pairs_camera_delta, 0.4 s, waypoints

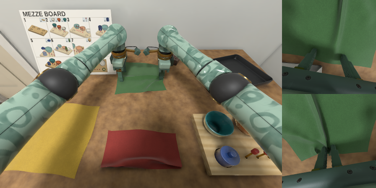R 108 -97 622, 1 62 79, 4 -79 62, 12. L -99 -106 629, 0 62 78, -10 78 -62, 65. Base. Head 0 52. Camera 441, 0 -62 -78

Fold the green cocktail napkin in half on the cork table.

R: position x=+0 y=+1 z=+1 rotation rx=-0.2 ry=+0.0 rz=+0.1 grip=-2 | L: position x=+0 y=+1 z=+3 rotation rx=-0.1 ry=+0.0 rz=-0.1 grip=-4 | base forward=+0 left=+0 turn_left=+0.0
